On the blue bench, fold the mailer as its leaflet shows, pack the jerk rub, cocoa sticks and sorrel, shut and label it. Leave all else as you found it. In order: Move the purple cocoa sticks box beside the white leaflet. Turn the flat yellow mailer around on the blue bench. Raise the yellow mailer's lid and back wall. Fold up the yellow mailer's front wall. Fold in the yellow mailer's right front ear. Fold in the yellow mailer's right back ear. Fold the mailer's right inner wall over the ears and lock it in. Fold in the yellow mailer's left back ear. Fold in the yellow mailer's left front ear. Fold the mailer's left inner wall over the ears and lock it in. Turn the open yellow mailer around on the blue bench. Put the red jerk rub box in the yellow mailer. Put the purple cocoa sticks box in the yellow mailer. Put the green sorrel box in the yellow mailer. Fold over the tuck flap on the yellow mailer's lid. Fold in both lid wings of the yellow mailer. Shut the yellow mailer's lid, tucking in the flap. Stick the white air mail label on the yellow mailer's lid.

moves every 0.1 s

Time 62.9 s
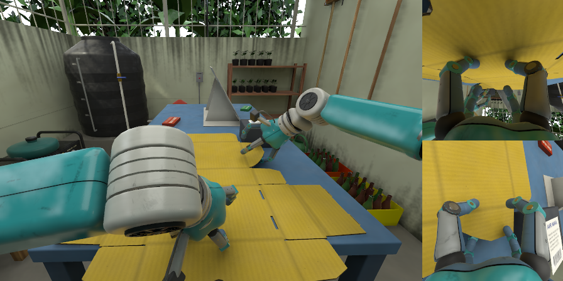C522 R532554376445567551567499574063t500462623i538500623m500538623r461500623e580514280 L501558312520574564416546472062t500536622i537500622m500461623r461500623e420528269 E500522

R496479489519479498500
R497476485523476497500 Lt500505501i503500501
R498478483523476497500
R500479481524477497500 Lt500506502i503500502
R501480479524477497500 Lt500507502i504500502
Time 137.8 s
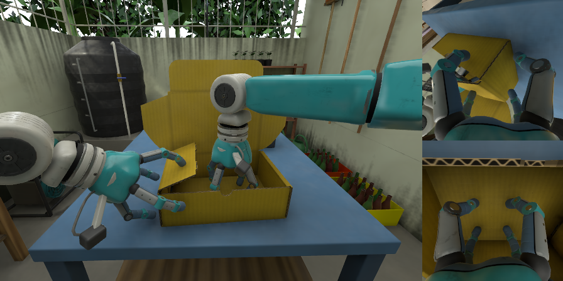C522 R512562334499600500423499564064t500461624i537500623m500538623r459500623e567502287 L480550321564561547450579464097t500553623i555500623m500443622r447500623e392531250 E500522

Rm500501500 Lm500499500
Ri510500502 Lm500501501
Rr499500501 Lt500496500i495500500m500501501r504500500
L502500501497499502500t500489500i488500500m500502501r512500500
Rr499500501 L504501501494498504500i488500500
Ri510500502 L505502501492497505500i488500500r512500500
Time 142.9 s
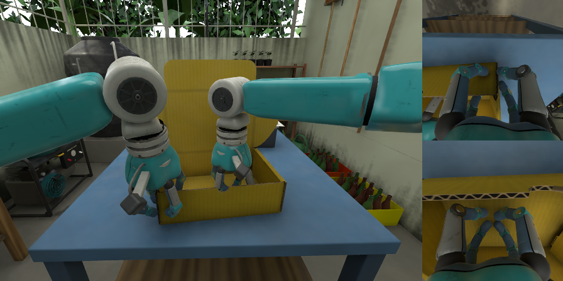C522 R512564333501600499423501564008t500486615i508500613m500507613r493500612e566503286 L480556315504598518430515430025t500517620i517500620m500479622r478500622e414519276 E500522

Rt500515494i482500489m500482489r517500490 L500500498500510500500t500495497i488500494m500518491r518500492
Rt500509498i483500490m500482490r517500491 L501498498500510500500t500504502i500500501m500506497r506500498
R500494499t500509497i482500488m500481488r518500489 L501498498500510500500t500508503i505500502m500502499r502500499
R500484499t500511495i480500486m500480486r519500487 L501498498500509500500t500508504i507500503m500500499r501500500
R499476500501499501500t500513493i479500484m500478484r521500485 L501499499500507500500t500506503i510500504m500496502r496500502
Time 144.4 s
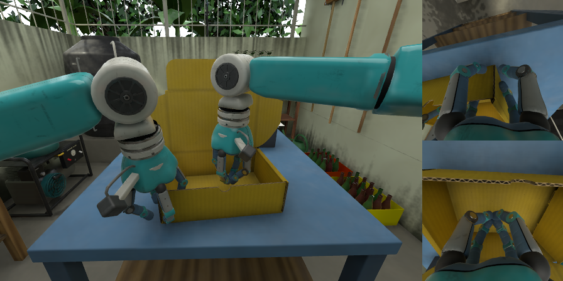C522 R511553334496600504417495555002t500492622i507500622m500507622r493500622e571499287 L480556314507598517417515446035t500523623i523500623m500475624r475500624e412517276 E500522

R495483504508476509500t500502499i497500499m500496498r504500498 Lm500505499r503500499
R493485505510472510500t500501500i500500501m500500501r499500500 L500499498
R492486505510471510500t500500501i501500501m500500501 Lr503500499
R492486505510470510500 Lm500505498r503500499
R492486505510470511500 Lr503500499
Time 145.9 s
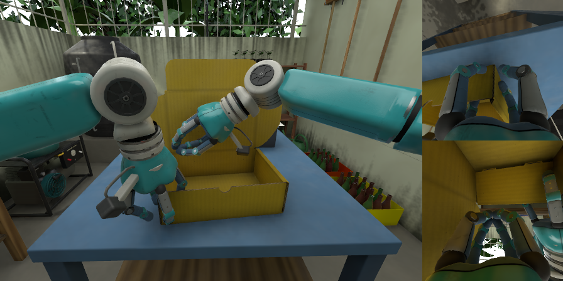C522 R482538340418556507454441433005t500491624i509500623m500509624r491500624e574512281 L480556314507598517417515446033t500523623i523500623m500477623r477500623e411518275 E500522

R469509496
R481506497
R493502498
hold
hold
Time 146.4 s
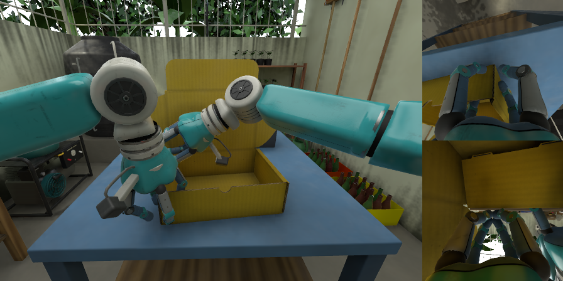C522 R474541339416553508456440433005t500491624i509500623m500509624r491500624e567513280 L480556314507598517417515446033t500523623i523500623m500477623r477500623e411518275 E500522

Lm500505499
Lr503500499
L500498499
L499497498
L499497497
Lm500504498
L500499499
hold
Lt500489500i499500500m500508501r508500501
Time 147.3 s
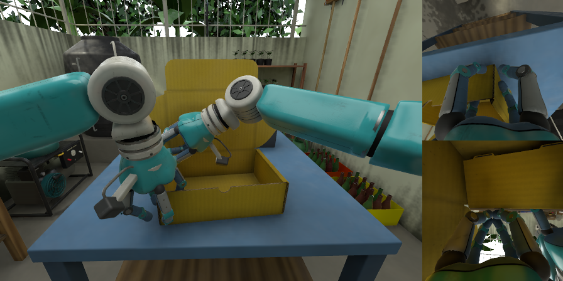C522 R474541339416553508456440433005t500491624i509500623m500509624r491500624e567513280 L480556314507598517417515446033t500523623i523500623m500477623r477500623e411518275 E500522

Lt500487500
Lt500486499
Lt500488498
Lt500488496r506499498
Lt500483493m500508497r504499499
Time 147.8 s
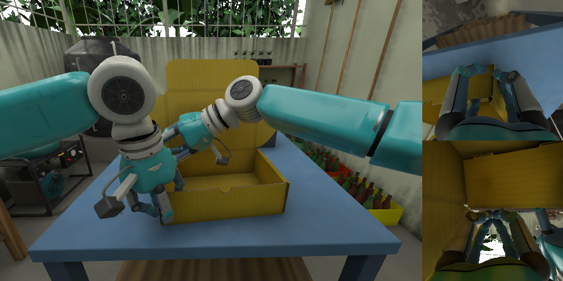C522 R474541339416553508456440433005t500491624i509500623m500509624r491500624e567513280 L480556314507598517417515446018t500508624i522500623m500477627r481500625e411517275 E500522

Lt500481490m500509497r502499500
Lt500492495
Lt500499497
Lt500502497
Lt500501496
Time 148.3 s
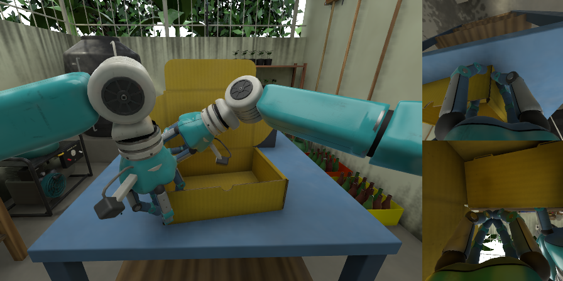C522 R474541339416553508456440433005t500491624i509500623m500509624r491500624e567513280 L480556314507598517417515446016t500506622i522500623m500477627r483500625e411518275 E500522

Lt500497496
Lt500493496r503500500
Lt500490498r504500500
Lt500491498m500513497r505500500
Lm500514496
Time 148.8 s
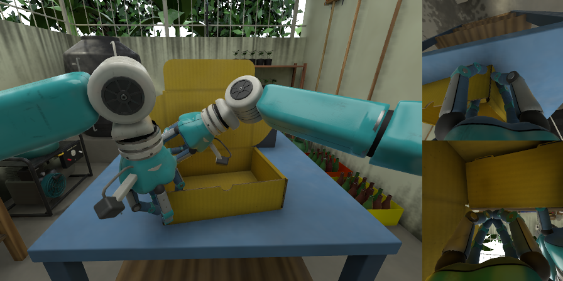C522 R474541339416553508456440433005t500491624i509500623m500509624r491500624e567513280 L480556314507598517417515446015t500504621i522500623m500476627r485500626e411518275 E500522

Lt500494497m500516495r505500499
Lr504500500
Lr504500500
hold
hold
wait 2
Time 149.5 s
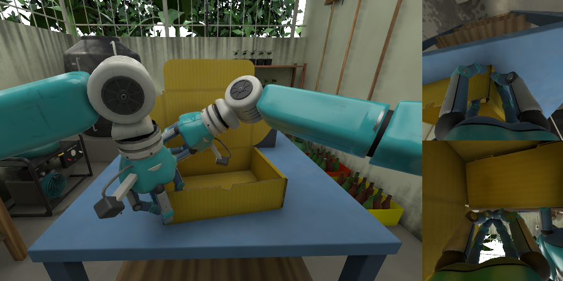C522 R474541339416553508456440433005t500491624i509500623m500509624r491500624e567513280 L480555314507598517417515446014t500504621i522500623m500477627r488500627e411517275 E500522

R497501500500496500500
R495504500500493500500
R495505499500494500500
R498506499500496500500
R501508499500497500500
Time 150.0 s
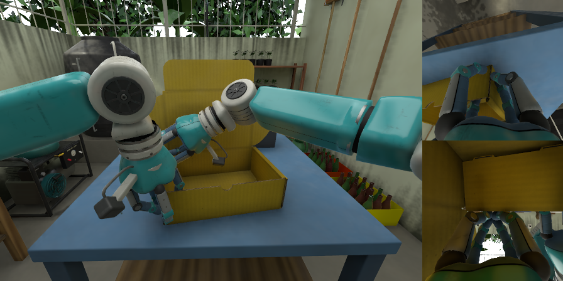C522 R472542339415552501462440430005t500491624i506500622m500509624r491500624e562511281 L480556314507598517417515446014t500504621i522500623m500477627r488500627e411518276 E500522

R502510500m500499499
R503512501500500499500
R504514502i505500502
R505516502i506500503
R505518502t500501499i507500503
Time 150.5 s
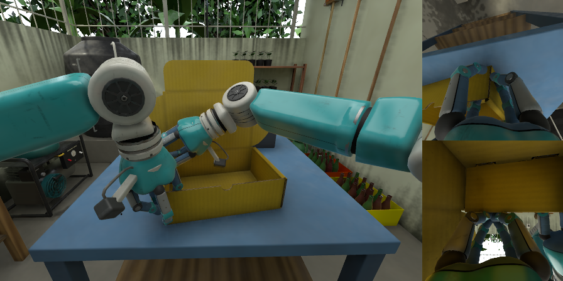C522 R473543339415552499463440429006t500491624i504500621m500510624r491500624e561511282 L480556314507598517417515446007t500503621i522500623m500483626r489500627e411518276 E500522

R504518502i508500503 Lm500508497r504499499
Rt500501499i509500504 Lr505499499
Rt500501500i510500504 Lm499508497r506499499
Rt500500499i512500505 Lm499508497
Rt500499500i513500505 Lm499508497
R503515502500501501500i514500505 Lm499508497
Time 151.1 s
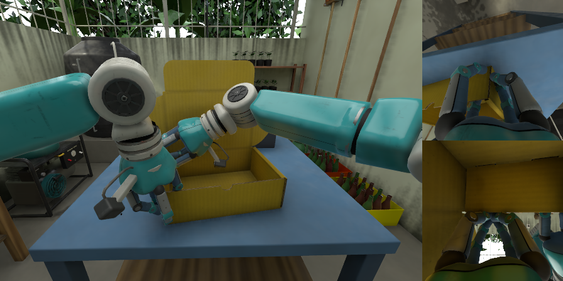C522 R473544339415552499463440429006t500491623i503500621m500510624r491500624e561512282 L480556314507598517417515446007t500503621i522500623m500482626r491500627e411518276 E500522

R503514502500501505500i515500505
R503514501500500509500i516500505
R502513501501500510500i517500506
R501513500501500510500
R501512500500500510500i519500507
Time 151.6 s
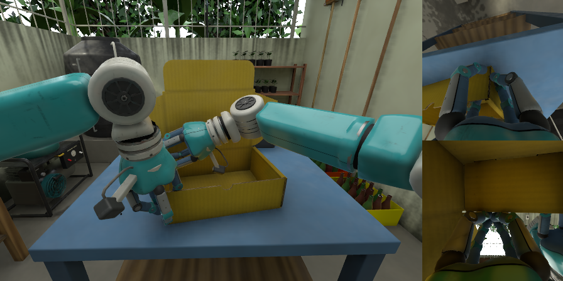C522 R473543339408539499473435429007t500490623i504500621m500510624r491500624e561515279 L480556314507598517417515446007t500503621i522500623m500482626r491500627e411518276 E500522

R500512500500501509500
R500512500501501505500i520500508
R500513500i521500508
R501514500i522500508
hold
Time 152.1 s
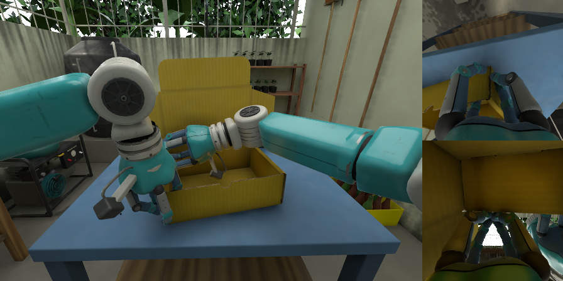C522 R473543339405531499479433429007t500490624i504500622m500510624r491500624e560517278 L479556314507598517417515446007t500503621i522500623m500483626r491500627e411518276 E500522

R501515500t500501500i523500507
Rt500502500i524500507
hold
R501516500t500502499i525500507
Rt500501499i526500507
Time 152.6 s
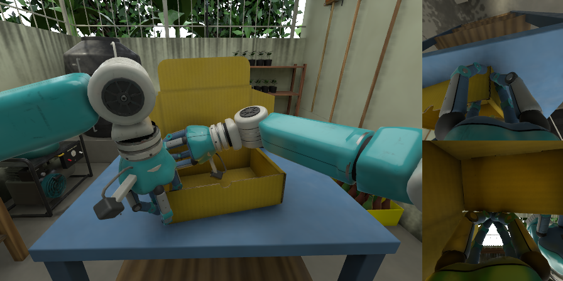C522 R473543339405531499479432429007t500490624i504500622m500510624r491500624e560517278 L479556314507598517417515446007t500503621i522500623m500483626r491500627e411518276 E500522

hold
Ri528500507
hold
Ri529500507 Lt500497498m500505498r503500499
Ri530500508 Lt500499500m500501500r501500500
R501515500t500502499 Lt500501500i501500500m500499500r498500499
Ri531500508 Lt500503500i503500500m500497500r497500499
Ri532500508 Lt500504499i505500500m500496499r496500498
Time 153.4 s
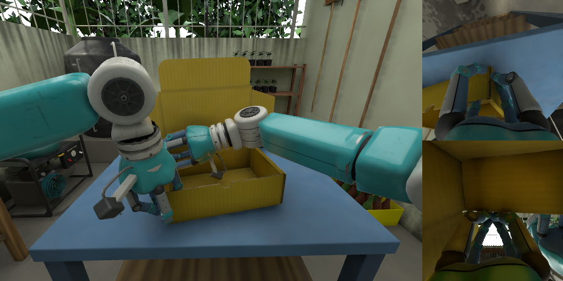C522 R473543339405531499479432429007t500490624i504500621m500510624r491500624e560517278 L480556314507598517417515446010t500505622i523500623m500481626r489500627e411518276 E500522

Ri533500508 Lt500509500i507500500m500495499r492500498
Lt500519501i514500500m500490498r480500496
Ri534500508 Lt500523502i519500500m500487498r473500494
Lt500518501i514500500m500490498r478500496
Ri535500508 Lt500510501i506500500m500494499r491500500
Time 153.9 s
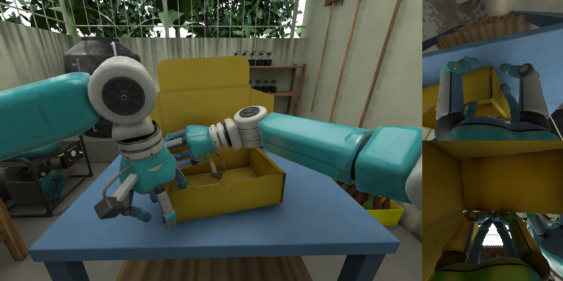C522 R473543339405531499479432429007t500490624i505500622m500510624r492500623e560517278 L480555314507598517417515446046t500528623i540500623m500469624r466500621e411518276 E500522

Ri536500508 Li498500500r501500502
Li495500500
Ri537500508 Lt500501500i493500500
Li493500500r502500500
R502514500i538500508
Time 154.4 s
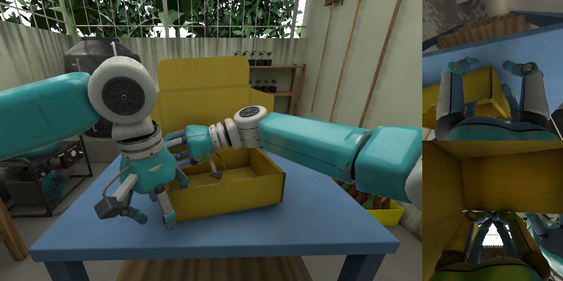C522 R473543339405530499479432429007t500490624i506500622m500510624r492500623e560517278 L480555314507598517417515446052t500532623i536500623m500467623r467500623e411518276 E500522

R501511499 Lm500501500
R500507499 L500500501499497500500
R500504498500500500500i536500506 L501499502500491500500
R500501497t500501500i534500505 L503499502500486500500
R499499497i529500504 L503499502500484500500
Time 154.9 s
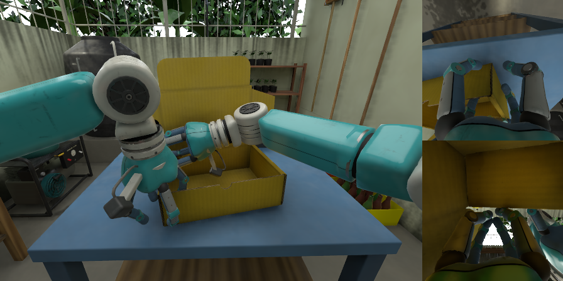C522 R473541339405531499479432430005t500491623i518500627m500509623r492500623e560517278 L480555314505598517424515437051t500532623i533500623m500468623r467500623e413518276 E500522

R498497497i523500503 L503499502500483500500
R498495498i516500502e505499501 L503499502500483500500
R498494498i509500501 L503499501500486501500
Ri501500500 L501499501500492501500
R500498499i491500498 L500499500
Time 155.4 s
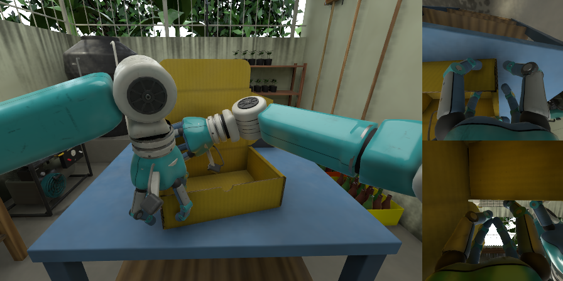C522 R471538338405531499479432429005t500491623i534500630m500509623r492500623e562516278 L482556315500598517443514419051t500532623i533500623m500468623r467500623e418520275 E500522

Ri478500495
Ri478500495
R507495499500499497500t500493500i490500495m500506500r493500500 L500495498t500498500i498500500m500503500r502500500
R523488498499498490500t500485500i506500497m500515500r485500500 L500486497501499500500t500489497i484500495m500516495r515500495e496490507
R534484497496501484500t500478500i519500498m500523500r477500500 L501477497501497500500t500498500i497500500m500502500r503500500e495481512
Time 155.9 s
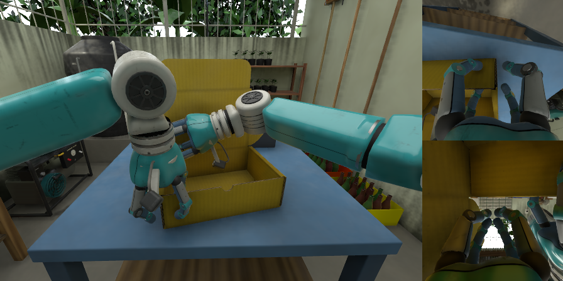C522 R476536338407537498475434429015t500485624i515500624m500513623r487500623e567515279 L482553314500598518443515419044t500529623i529500623m500472623r471500622e417518277 E500522

R533489495491510481500t500474500i526500500m500527500r473500500 L501473497500497500500t500488496i483500494m500517494r517500495e496478514
R527494495487519480500t500473500i529500500m500529500r471500500 L501473496500497500500t500503501i504500502m500495502r496500502e496477513
R523496495486524481500t500473500i529500500m500529500r470500500 L500474496500497500500e497477512
R523495496486525481500t500473499i529500499m500529499r470500499 L499476501500497500500e496474512
R523497495486525481500t500474499i528500499m500528499r472500499 L496482513498498500500m500495501e495470513
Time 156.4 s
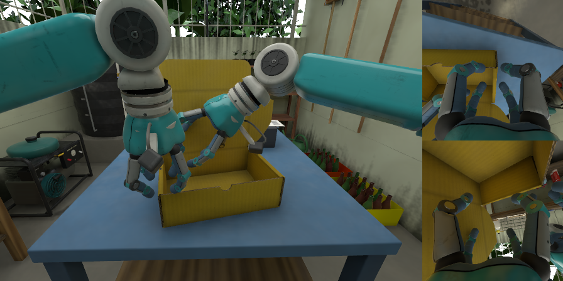C522 R491534336428568512433437460096t500445624i554500624m500554624r446500624e585507283 L482540314499598518448515416041t500528623i527500623m500473623r473500623e415506284 E500522

R523496496486525480500 L491489527497498501500e495466513
R523497497485525480500 L488495539497499502500e500471511
R522496497485525481500 L488497538497500502500
R523498495485524480500 L492498523499499501500
R524498492486522480500m500493503
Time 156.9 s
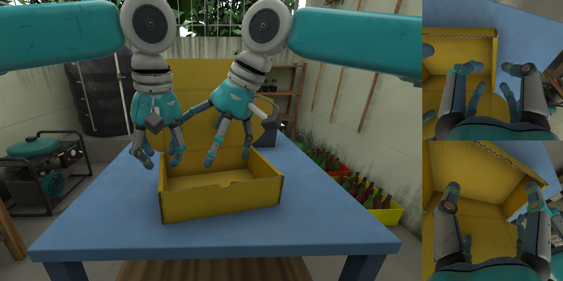C522 R504533336466593516408464513126t500427623i573500623m500584618r427500623e583494288 L478537328496599514448510415041t500529623i528500623m500474623r472500623e416493288 E500522

R523499492486521480500m500486506 Lm500496500
R524497495487521482500m500494503 Lm500498500
R529496493489519485500m500499501
R535496489492515490500m500501500
R543494484497509495500 L500499498
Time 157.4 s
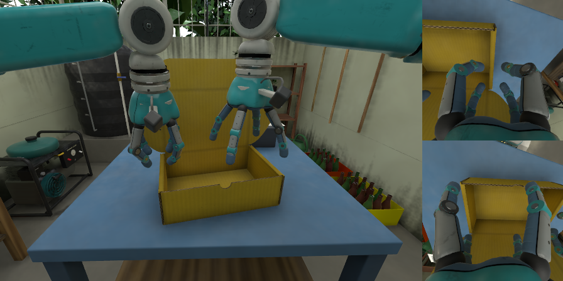C522 R521533331498600501414498551126t500427623i573500623m500573623r427500623e581488290 L477537330496599514450510414045t500529623i528500623m500471623r472500623e415493288 E500522

R549493481499506498500
R551493480500505500500
R550493480500504500500
R550493480500504500500e549489480
R550493480499505500500e549483477
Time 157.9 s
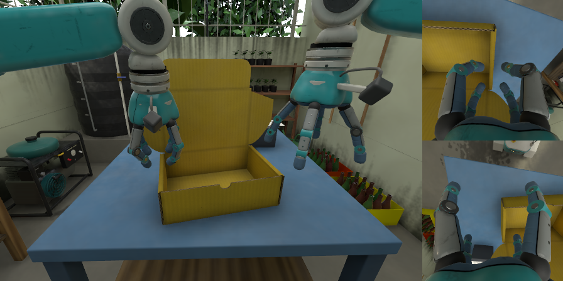C522 R548530321500600501419500559126t500427623i573500623m500573623r427500623e608488282 L477537330496599513450510414045t500529623i528500623m500471623r472500623e415493288 E500522

R550493480499505500500
R550493480499504500500
R550492480500504500500
R550492480500505500500
R550493481500505500500
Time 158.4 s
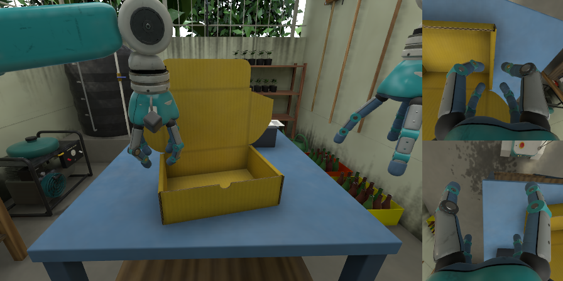C522 R575526311500600500425500566126t500427623i573500623m500573623r427500623e631481264 L477537330496599513450510414045t500529623i528500623m500471623r472500623e415493288 E500522

R550493481500505500500
R550493480499505499500
R542493483499504499500
R523496491500502500500
R506498497
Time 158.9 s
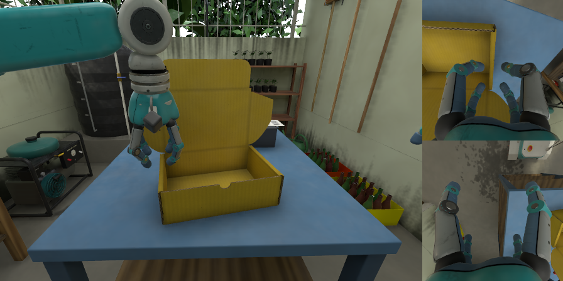C522 R597524303500600500430500571126t500427623i573500623m500573623r427500623e643473246 L477537330496599514450510414045t500529623i528500623m500471623r472500623e415493289 E500522

hold
hold
B500500503
B500500513
B500500531
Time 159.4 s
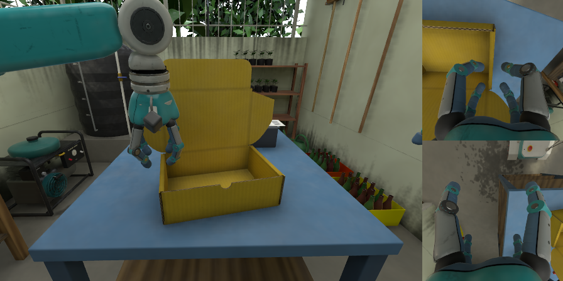C522 R597524302500600500430500571126t500427623i573500623m500573623r427500623e643473246 L477537329496599513450510414045t500529623i528500623m500471623r472500623e415493288 E500522

R499499500 B500501548
L498499499 B500502558
R499499501 B500504563
R499499500 B500505564
B500508558
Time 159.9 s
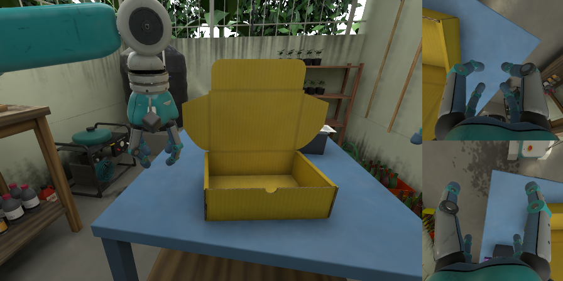C522 R597524303500600500430500571126t500427623i573500623m500573623r427500623e643474246 L476537329496599514450510414045t500529623i528500623m500471623r472500623e415494288 E500522

B500510547
B500512531
R501499499 B500513514
R502498497 L502498499
hold
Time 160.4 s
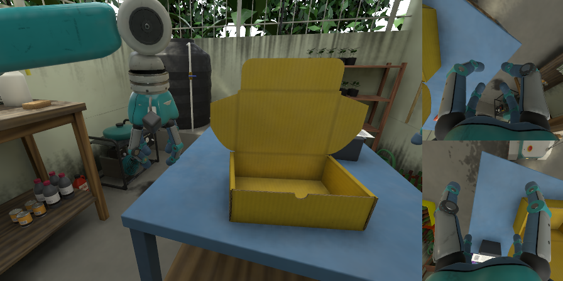C522 R597524302500600500430500571126t500427623i573500623m500573623r427500623e643473246 L477537329496599513450510414045t500529623i528500623m500471623r472500623e415493288 E500522

hold
hold
hold
hold
hold
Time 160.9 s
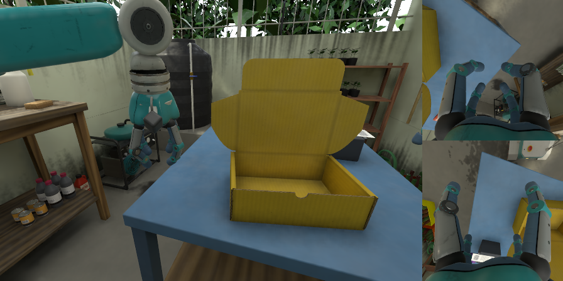C522 R597524302500600500430500571126t500427623i573500623m500573623r427500623e643473246 L477537330496599514450510414045t500529623i528500623m500471623r472500623e415493288 E500522

hold
hold
B500500500 E498500
E484501
E457504
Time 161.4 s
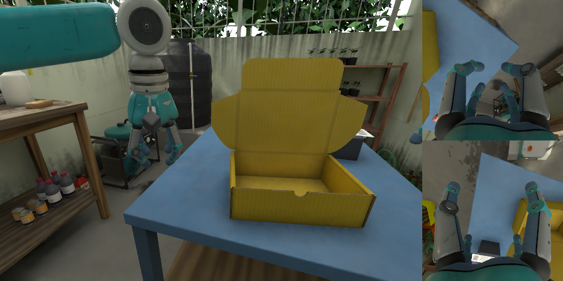C522 R596524304500600500429500570126t500427623i573500623m500573623r427500623e642473248 L475537329496599513451510413045t500529623i528500623m500471623r472500623e414493287 E499522

R501499499 L501499500 E431506
E419507
L501498499 E431506
R501498497
hold
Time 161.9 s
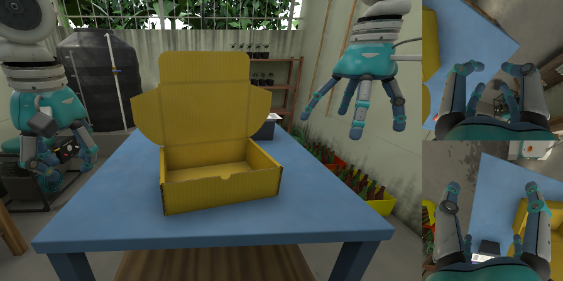C523 R563523331500600500409500542126t500427623i573500623m500573623r427500623e626472294 L441536314492599511483510402045t500529623i528500623m500471623r472500623e398493254 E479524

hold
hold
R500498499
hold
L499499499
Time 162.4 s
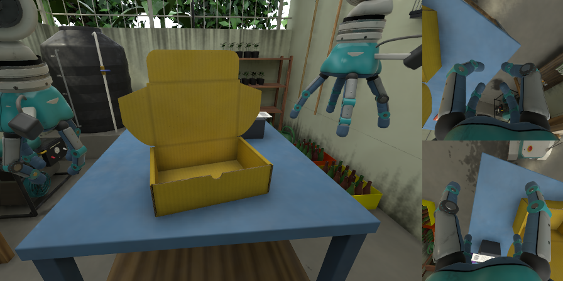C524 R561523332500600500408500540126t500427623i573500623m500573623r427500623e624472297 L439536313492599511485510402045t500529623i528500623m500471623r472500623e397492252 E478524

R496500502t500507500i493500500m500493500r507500500 L495496494499501500500t500507500i508500500m500493500r492500500
R487503505502501501500t500512500i488500500m500488500r512500500 L488489479498505499500t500510500i511500500m500490500r490500500
R480506507503502501500t500512500i489500500r512500500 L481483468497508498500r491500500e470490479
R477507508503502501500t500509499i489500499m500490499r511500499 L478480463496509497500e467481477
R478507509502502501500t500506500i489500500m500490500r511500500 L479479463496509497500
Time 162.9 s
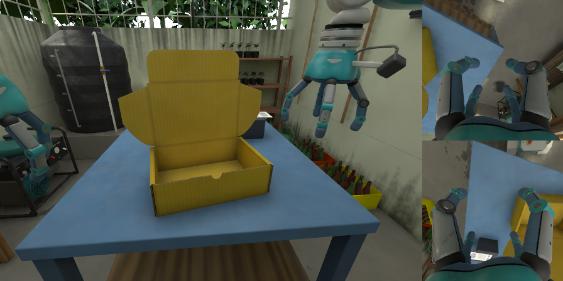C524 R553525336499600503409498542106t500440623i560500623m500560624r441500623e619476302 L432530301495600508476506403063t500538623i538500623m500462623r462500623e386488244 E478524

R478508508502502501500t500505500i489500500m500489500r512500500 L479480464496509498500e472484473
R478508508503502501500t500505500i488500500m500488500r512500500 L478481463495508498500e473478472
R478507508503502501500t500506500i488500500m500489500r512500500 L479481463495508498500e475477471
R478507509503502501500t500507500i488500500m500489500r512500500 L483483469496507498500e482487475
R478507509503501501500t500508500i488500500m500488500r512500500 L491490483498504499500e492495487
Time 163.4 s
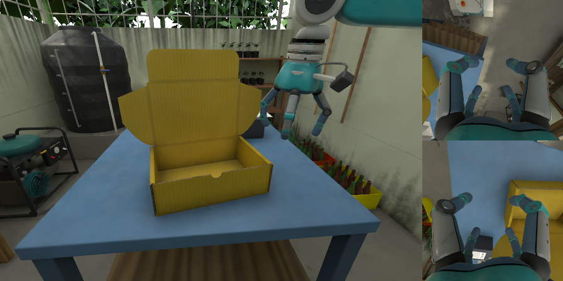C524 R541530341497600507411494545082t500449623i543500623m500544623r458500623e609482308 L421520283499600501462501408064t500539623i539500623m500461623r462500623e373479229 E478524

R478508509503501501500t500509500i488500500m500488500r512500500
R478508509503502501500t500509500i489500500m500488500r510500500
R478507509503502501500t500512500i495500500m500494500r505500500
R478507508503502501500t500512500i496500500m500495500r504500500
R482506506t500507499i497500499m500497499r503500499
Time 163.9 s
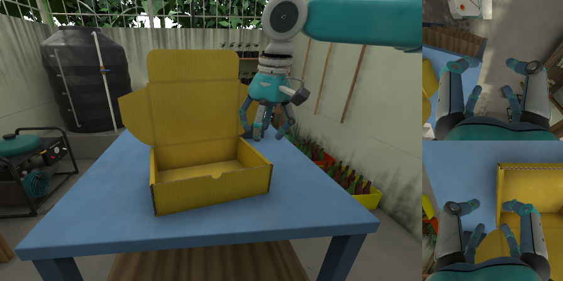C524 R529535346496599512412491547053t500465623i531500623m500531624r470500623e598487312 L420520281500600500461500408065t500539623i539500623m500461623r462500623e372478228 E478524

R491502503501501500500t500509497i483500494m500483494r517500494
R498499501t500504500i499500500m500499500r501500500
Rt500510498i488500496m500487496r512500496
Rt500500502i507500503m500507503r493500503
R500500499t500502501i499500502m500499502r501500502
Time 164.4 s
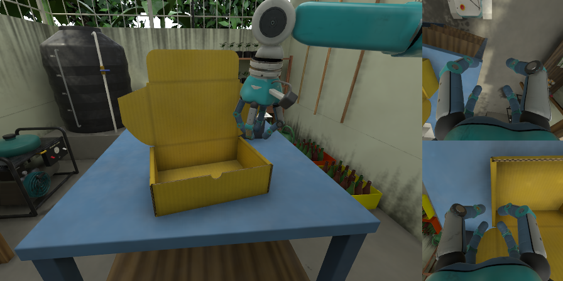C524 R526536347497599513413491548032t500475622i521500621m500520621r480500621e596488313 L420520281500600500461500408065t500539623i539500623m500461623r462500623e372478228 E478524

R500504499t500502501i500500502m500500502r500500502
R500510500r503500501
R500515500t500505500i495500500m500495500r505500500
R500518500t500504500i496500500m500495500r505500500
R501521499t500504500i496500500m500495500r505500500
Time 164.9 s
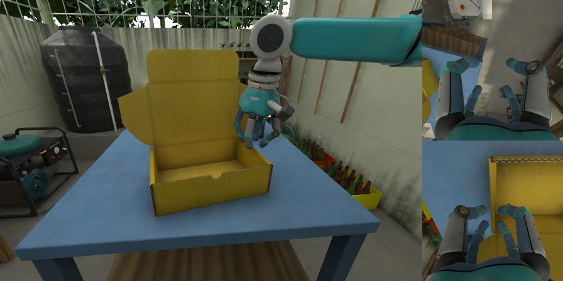C524 R526543348496599513413491548027t500479623i519500623m500519623r481500623e595491312 L420520281500600500461500408065t500539623i539500623m500461623r462500623e372478228 E478524

R501522499t500504500i495500500m500495500r505500500
R500522499t500504500i495500500m500495500r505500500
R500518499t500504500i495500500m500501500r505500500
R501509499t500504500i495500500m500501500r501500500
Rt500504501i500500499
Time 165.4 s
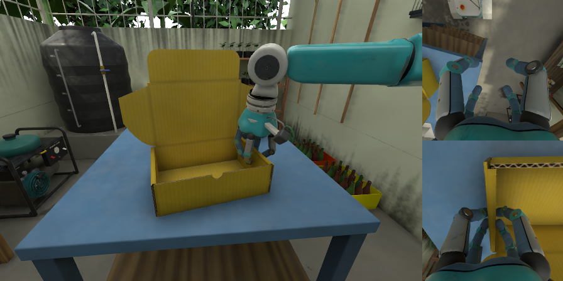C524 R526553348496599513413490548019t500484623i514500624m500516623r486500624e595496311 L420520281500600500461500408065t500539623i539500623m500461623r462500623e372478228 E478524

Rt500502499i495500498m500495498r506500498
Rt500513492i479500487m500479488r523500486
Rt500522484i466500474m500466475r535500473
Rt500526480i462500466m500463468r538500465
Rm500465469
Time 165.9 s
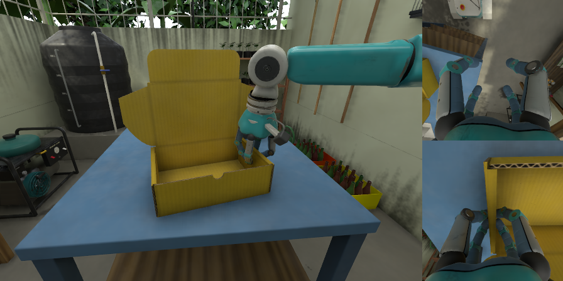C524 R526553347496599513413490548011t500488621i512500622m500513622r488500623e595496311 L420520281500600500461500408065t500539623i539500623m500461623r462500623e372478228 E478524

Rt500524482
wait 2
R500495500500499501500
R501492501500498501500
R503493507500492501500
R504495513500486500500
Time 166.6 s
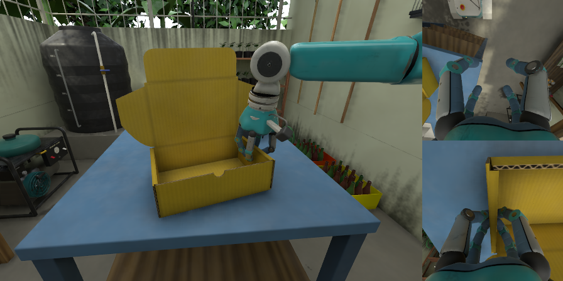C524 R527551348495599513412489546011t500489621i512500622m500513622r488500623e596495311 L420520281500600500461500408065t500539623i539500623m500461623r462500623e372478228 E478524

R504497516500483500500
R504498517500482500500
R503498516500481500500
R501498515500481500500
R500499513500481500500
